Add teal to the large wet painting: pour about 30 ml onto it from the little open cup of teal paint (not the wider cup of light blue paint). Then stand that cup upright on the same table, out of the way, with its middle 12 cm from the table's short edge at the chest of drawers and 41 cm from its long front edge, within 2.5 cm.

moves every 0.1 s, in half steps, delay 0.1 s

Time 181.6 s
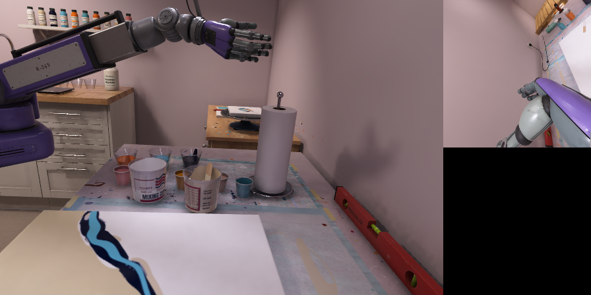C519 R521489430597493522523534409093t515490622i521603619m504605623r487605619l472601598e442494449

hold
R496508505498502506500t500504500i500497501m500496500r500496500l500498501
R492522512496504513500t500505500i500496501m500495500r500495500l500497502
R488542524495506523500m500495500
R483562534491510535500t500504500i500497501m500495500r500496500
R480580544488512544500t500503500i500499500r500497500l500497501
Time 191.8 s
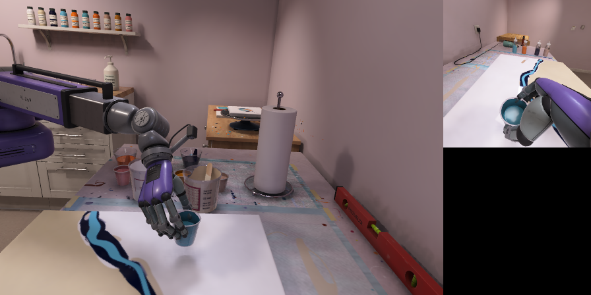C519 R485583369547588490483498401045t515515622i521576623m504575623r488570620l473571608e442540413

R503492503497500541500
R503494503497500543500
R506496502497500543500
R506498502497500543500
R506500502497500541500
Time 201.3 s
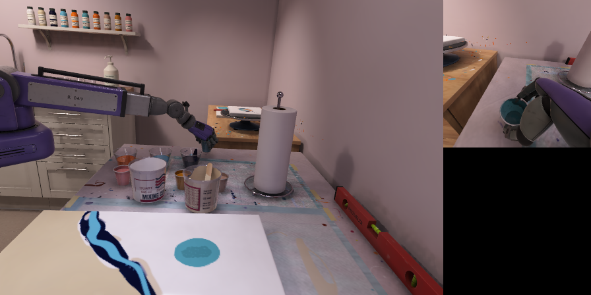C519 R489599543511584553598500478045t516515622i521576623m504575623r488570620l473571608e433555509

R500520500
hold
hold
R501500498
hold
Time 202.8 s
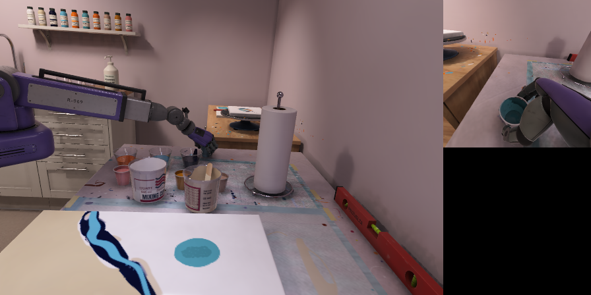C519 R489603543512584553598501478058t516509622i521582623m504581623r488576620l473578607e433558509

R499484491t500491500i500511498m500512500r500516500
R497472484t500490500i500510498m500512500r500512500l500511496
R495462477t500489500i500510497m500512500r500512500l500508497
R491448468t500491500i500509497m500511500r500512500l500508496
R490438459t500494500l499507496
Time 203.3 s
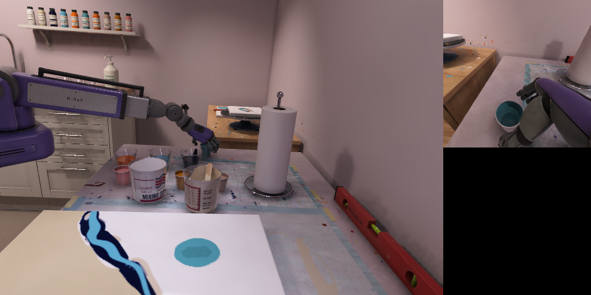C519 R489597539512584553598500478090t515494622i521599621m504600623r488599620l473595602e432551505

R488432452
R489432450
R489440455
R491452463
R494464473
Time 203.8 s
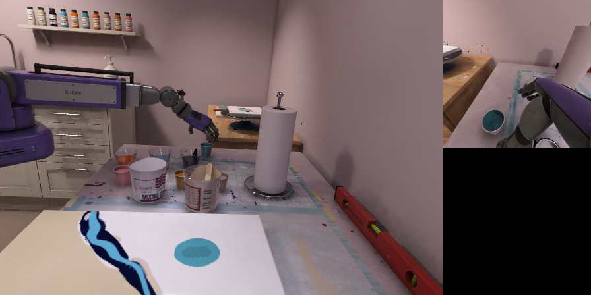C519 R486580527512584553598500478093t515490622i521603619m504605623r488605620l472601599e428538495

R495476482
hold
R499496497
hold
hold
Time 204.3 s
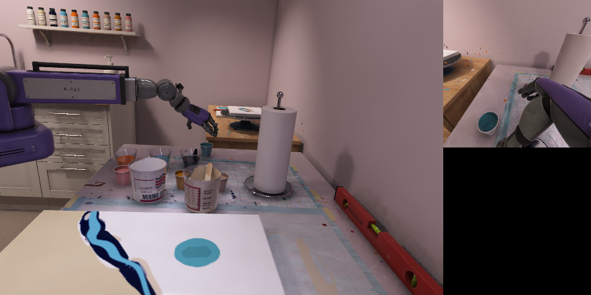C519 R485576524512584553598500478093t515490622i521603619m504605623r488605620l472601599e427535493

hold
hold
R499500496
hold
hold
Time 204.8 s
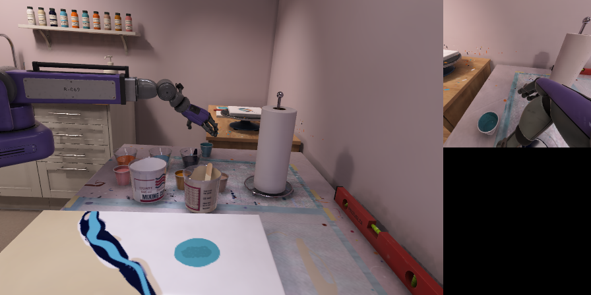C519 R485576523512584553598500478093t515490622i521603619m504605623r488605620l472601599e427535493

hold
hold
hold
hold
hold
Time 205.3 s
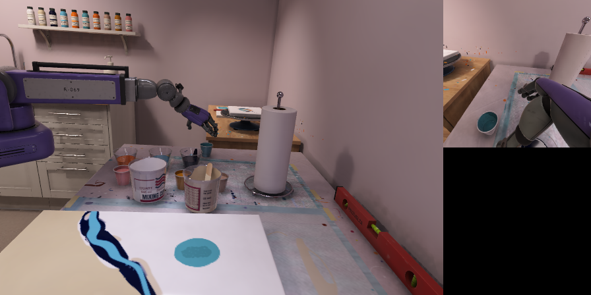C519 R485576523512584553598500478093t515490622i521603619m504605623r488605620l472601599e427535493

hold
hold
hold
hold
hold
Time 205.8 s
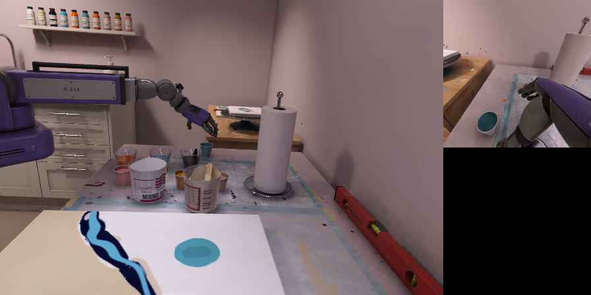C519 R485576523512584553598500478093t515490622i521603619m504605623r488605620l472601599e427535493

hold
hold
hold
hold
hold
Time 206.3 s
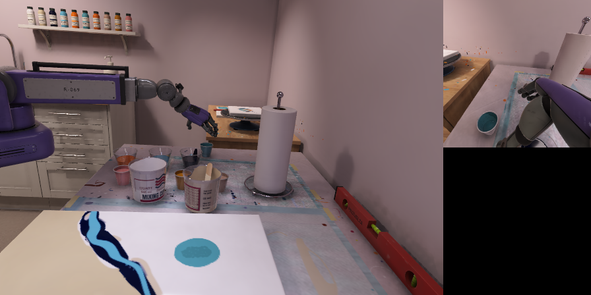C519 R485576523512584553598500478093t515490622i521603619m504605623r488605620l472601599e427535493

done
